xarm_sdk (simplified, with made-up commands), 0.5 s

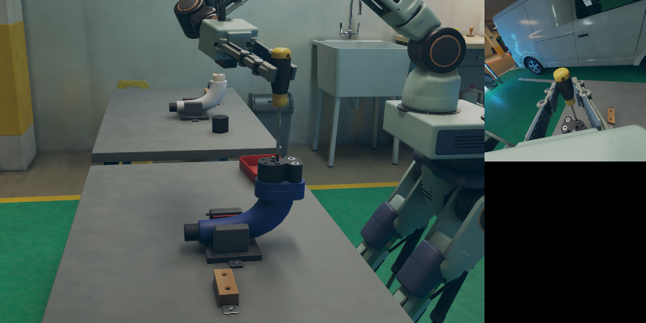R 485 315 338, -45 85 -27, 88 47 1, 32. Base. Camera 689 1253 476, -15 -94 -30, -99 15 2
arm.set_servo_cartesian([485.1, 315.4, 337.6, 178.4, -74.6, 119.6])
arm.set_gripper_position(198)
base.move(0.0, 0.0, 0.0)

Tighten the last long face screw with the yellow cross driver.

arm.set_servo_cartesian([483.1, 314.4, 327.9, 177.3, -73.4, 110.6])
arm.set_gripper_position(0)
